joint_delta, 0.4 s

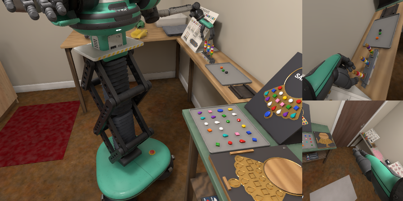R joints 66 111 -33 127 103 -76 25, 341 -377 1263, 0 0 -100, 100 0 0, 30, tips 55 104 74, 27 143 97, 5 153 102, -18 145 97, -40 123 85. L joints -46 32 77 78 84 -71 -56, 58 726 920, 0 0 -100, -96 -28 0, 25, tips 15 -27 125, 21 -67 125, 4 -66 125, -13 -67 122, -28 -69 109. Torso joints 352. Base. Camera 799 -507 1334, -62 57 -55, 70 72 -4

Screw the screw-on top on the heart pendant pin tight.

R500500500500500500500499i500500500m500500499r500500500l500500500 L492418477657287610905488t500493500i500506500m500506500r500506500l501506500 B500500500
